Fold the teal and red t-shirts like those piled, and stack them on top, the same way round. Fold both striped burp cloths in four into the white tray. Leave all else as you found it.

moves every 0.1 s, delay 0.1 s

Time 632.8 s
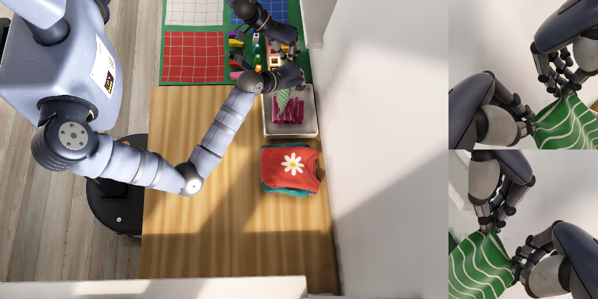C568 R558739405535592516578462550000t519546621i525559626m504556625r487550622l473552609e481730322 L558737425534591477414540531000t515462626i522449626m503452626r487454622l472451609e469678500

R487493490500500503500 L487492490500500502500
R488494491e500499493 L488495490500500503500e501490499
R490497492500500502500 L489497492
R491499493500500502500 L491498494500500502500
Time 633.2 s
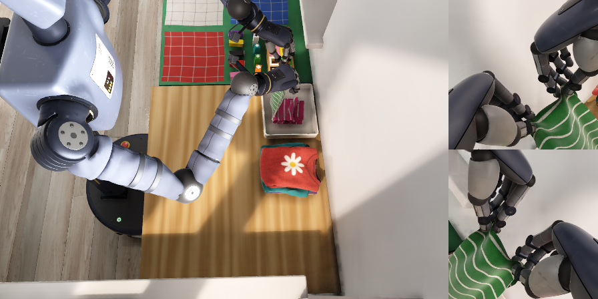C568 R553736401532593516579464550000t519546621i525559626m504556625r487550622l473552609e480730318 L553734421531592476413537531000t515462626i522449626m503452626r487454622l472451609e469675501

R491501495 L492500495
R492502496500500501500 L493502496
R493503497500500501500 L493503496500500501500
R495503497 L494503497
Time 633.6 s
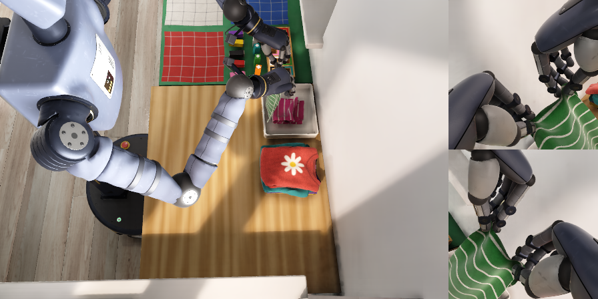C568 R549736399530594516580466549000t519546621i525559626m504556625r487550622l473552609e479731315 L549734419530593476412536531000t515462626i522449626m503452626r487454622l472451609e469674501

R497504498 L496504498
R499506499 L499506499
R501507500 L501507500
R503508500 L503508501500501499500
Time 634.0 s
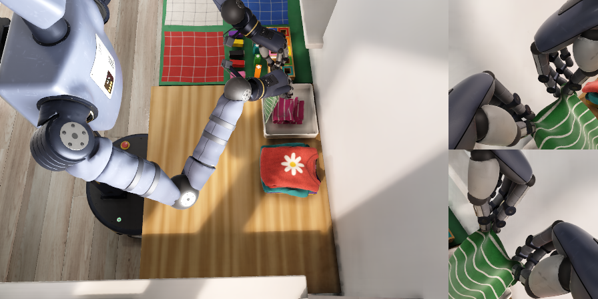C568 R548738398530594516580466549000t519546621i525559626m504556625r487550622l473552609e477732314 L548737418529593476412535531000t515462626i522449626m503452626r487454622l472451609e469676501

R505508501500500499500 L505509501500500498500
R508508503500500497500 L508508502500500498500
R510508504500500496500 L510507504500500497500
R512508505500500496500 L513506506500500496500
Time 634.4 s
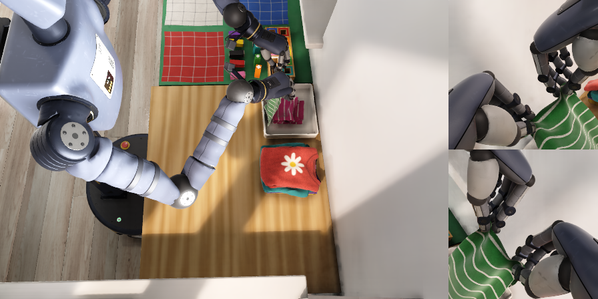C568 R551742399532593516579464549000t519546621i525559626m504556625r487550622l473552609e477733315 L551740419531592476413538532000t515462626i522449626m503452626r487454622l472451609e469679500

R513507506500500496500 L513507506500500496500
R512506507500500497500 L513505506500500496500
R511505506500500497500 L511505506500500497500
R509505505500500497500 L509505506500500498500
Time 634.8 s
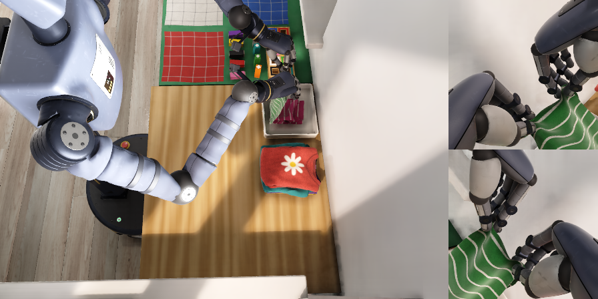C568 R557745402537592516577461549000t519546621i525559626m504556625r487550622l473552609e477733317 L556743422536590476415542532000t515462626i522449626m503452626r487454622l472451609e470683500

R508505506500499497500 L508505506500500498500
R507505506 L507505506500500497500
R507505506500500498500 L507505506
R507505506 L506505507500500498500
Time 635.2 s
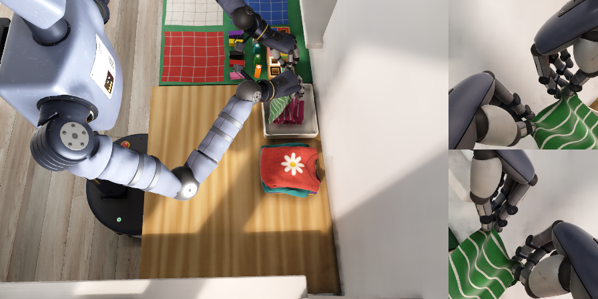C568 R560747404540590516576458550000t519546621i525559626m504556625r487550622l473552609e478733320 L560745424539589476417545532000t515462626i522449626m503452626r487454622l472451609e469686499

R506506505500500498500 L506506506
R505506505 L505507506
R504507504501500499500 L504506504500500499500
R503504502 L503504503
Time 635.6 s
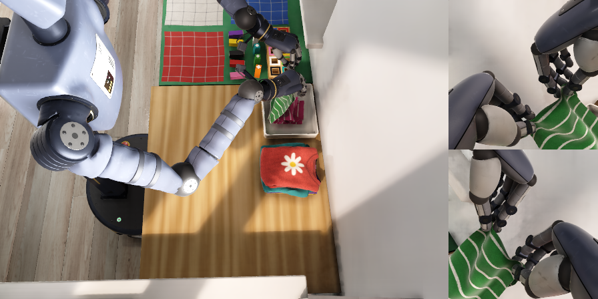C568 R563750407542589516575456550000t519546621i525559626m504556625r487550622l473552609e478733323 L562748427540588476417546532000t515462626i522449626m503452626r487454622l472451609e469689499

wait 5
L500499500
hold
hold
hold
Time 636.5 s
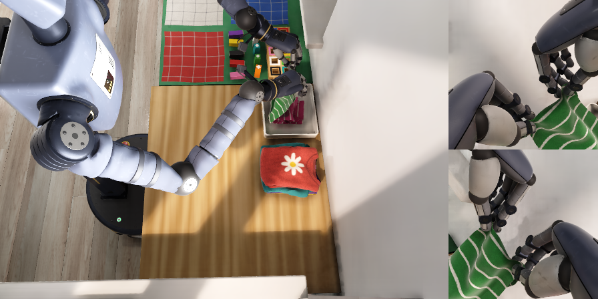C568 R564750407542589516575456550000t519546621i525559626m504556625r487550622l473552609e477733324 L563748427541588476418547532000t515462626i522449626m503452626r487454622l472451609e469690499

R504500500 L505500500500500499500e504498497
R508501500500500499500 L509501500e505501495
R510502500 L510502499500500499500e504504495
R510502499500500499500 L509503499500500499500e504505495
R509502499500500498500 L509503500e504505495
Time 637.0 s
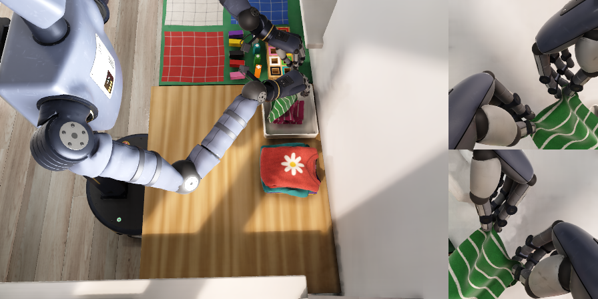C568 R566751407543589516574455550000t519546621i525559626m504556625r487550622l473552609e478732325 L566749427542588476418548532000t515462626i522449626m503452626r487454622l472451609e470691497

R509503499 L509503499500500498500e505504494
R509503499500500498500 L509504499e504506494
R508504499 L508506499
R504503499
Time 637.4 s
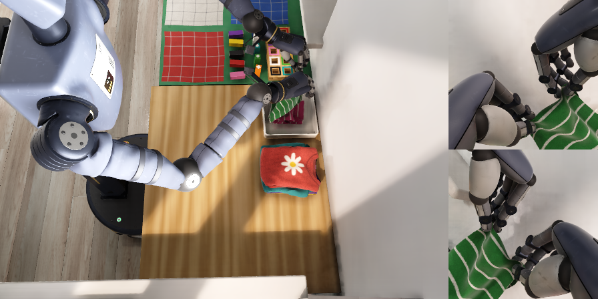C568 R571752407545588516573453550000t519546621i525559626m504556625r487550622l473552609e480731326 L570750427544587476419549532000t515462626i522449626m503452626r487454622l472451609e472693495

R501501500
L500499500
hold
hold
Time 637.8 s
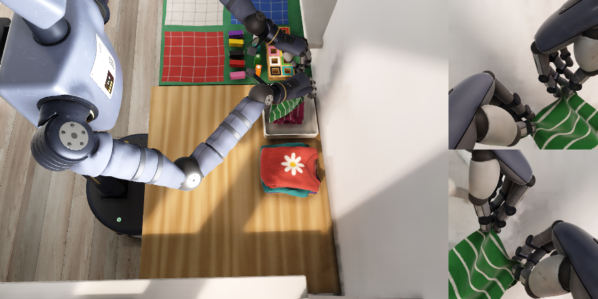C568 R572753407545588516573453549000t519546621i525559626m504556625r487550622l473552609e480731326 L571751427544587476419549532000t515462626i522449626m503452626r487454622l472451609e473694494

hold
hold
hold
R505499501500500499500 L505500501500500498500
R510499501500500498500 L510501502500500497500
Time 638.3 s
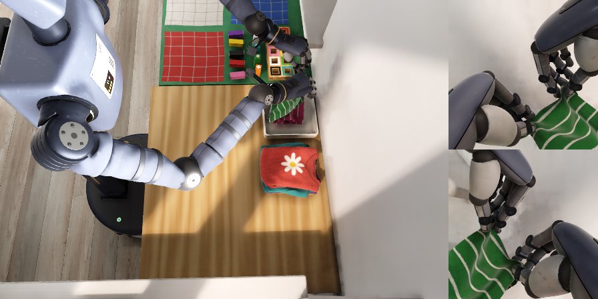C568 R572753407545588516573453549000t519546621i525559626m504556625r487550622l473552609e480731326 L571751427544587476419549532000t515462626i522449626m503452626r487454622l472451609e473694494

R512500502500500498500 L511502502
R511501502500500498500 L511501502500500498500
R509500501500500497500 L510502501500500497500
R508500501 L508502501
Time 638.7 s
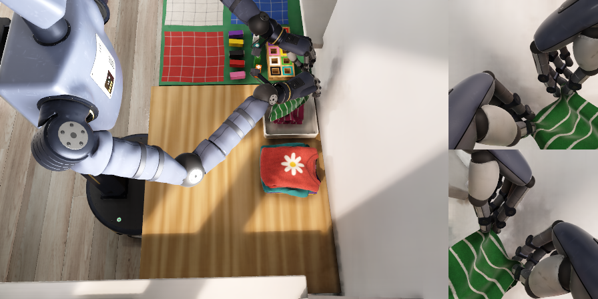C568 R576753408548586516572451549000t519546621i525559626m504556625r487550622l473552609e481729329 L576752428547585476421552532000t515462626i522449626m503452626r487454622l472451609e474697492

R508501501500500498500 L507502501500500498500
R508502501500500498500 L507502501
R507502500 L507504501500499499500
R506501500500500499500 L507502501500499498500
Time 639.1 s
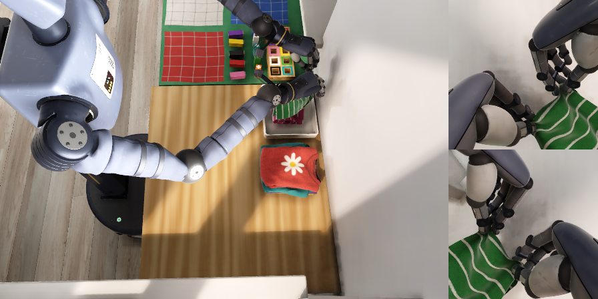C568 R580754408550585516570449550000t519546621i525559626m504556625r487550622l473552609e482728331 L579753428549584476422554532000t515462626i522449626m503452626r487454622l472451609e475700490

R503501500500500499500
hold
hold
L500500500
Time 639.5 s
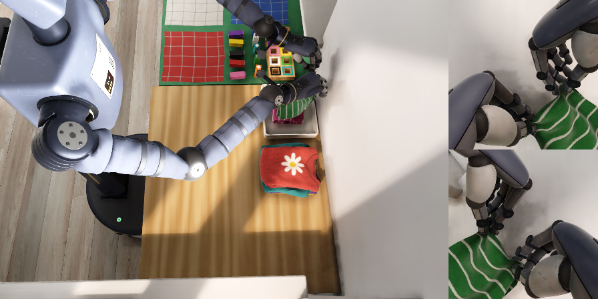C568 R582754409551584516570448550000t519546621i525559626m504556625r487550622l473552609e483727333 L581754428550583477423555531000t515462625i522449626m503452626r487454622l472451609e475702488

hold
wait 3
R501504499 L501504499
R503509499500500499500 L503508499500501499500
R504511500e501499503 L504510499
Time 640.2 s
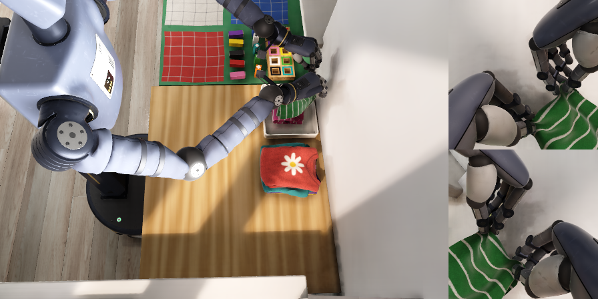C568 R582755408551584516570448550000t519546621i525559626m504556625r487550622l473552609e483727333 L582754428550583477423556531000t515462625i522449626m503452626r487454622l472451609e475703488

R504511500500500499500e502497501 L504510500500500499500
R503510499e502497501 L503510499
R502510499e501498502 L502510499
R501510499e501499502 L501511499
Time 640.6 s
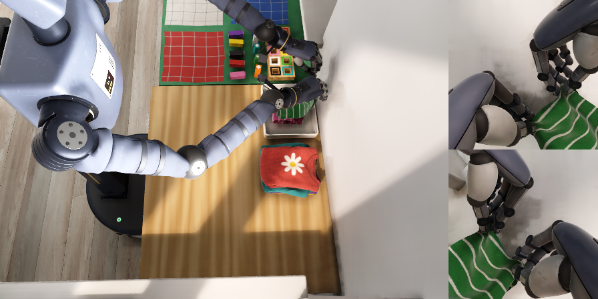C568 R584760408552584516569447549000t519546621i525559626m504556625r487550622l473552609e483727334 L583759428551583476424556532000t515462625i522449626m503452626r487454622l472451609e475708485

R501511499e500499502 L501511499
R501511499e500499503 L501511500
R501511500e500499503 L501511500
R501511499e500500503 L501512499
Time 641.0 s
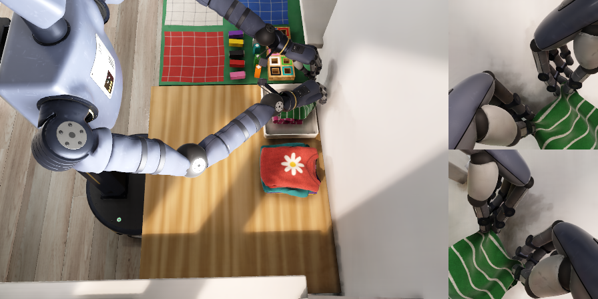C568 R584764408552584516569447550000t519546621i525559626m504556625r487550622l473552609e483726335 L584763428551583476424556532000t515462625i522449626m503452626r487454622l472451609e474712482

R500511499e500500503 L500512499
R498512499e499501502 L499512499
R497513499e498502502 L496513499
R495513499500500501500e498503500 L495513500501500501500
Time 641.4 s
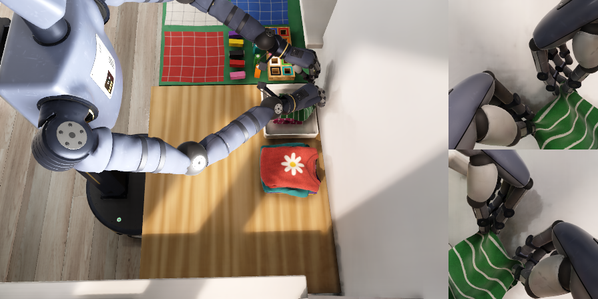C568 R584769408552584516569447549000t519546621i525559626m504556625r487550622l473552609e483726336 L584769427551583476424556532000t515462625i522449626m503452626r487454622l472451609e473717479

R493511499e498503498 L494512500
R492509499500500502500 L492510499500500502500
R491508499500500502500 L490509499
R489507499500500502500 L489506499500499502500
